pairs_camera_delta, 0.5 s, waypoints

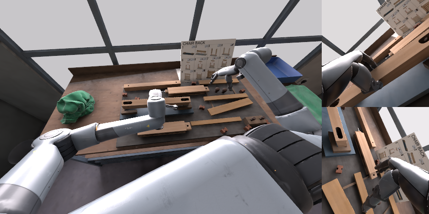R 366 -134 654, 22 60 77, -62 -52 58, 96, tips 17 -13 122, 29 106 123, 6 107 125, -18 107 121. L -23 -35 660, -7 34 94, 9 94 -33, 32, tips 17 -21 124, 26 -69 125, 6 -69 125, -15 -70 121. Base. Head -24 55. Camera 630, 0 -57 -82

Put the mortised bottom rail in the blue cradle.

R: position x=+1 y=+0 z=-1 thumb thumb_x=+0 thumb_y=+0 thumb_z=+0 index index_x=+0 index_y=+0 index_z=+0 middle middle_x=+0 middle_y=+0 middle_z=+0 ring ring_x=+0 ring_y=+0 ring_z=+0 | L: position x=+1 y=+8 z=+5 rotation rx=-0.7 ry=+3.4 rz=-1.2 grip=-15 thumb thumb_x=+4 thumb_y=-33 thumb_z=-11 index index_x=-2 index_y=+19 index_z=-6 middle middle_x=+0 middle_y=+10 middle_z=-3 ring ring_x=+0 ring_y=+4 ring_z=-1 | base forward=+0 left=+0 turn_left=+0.0
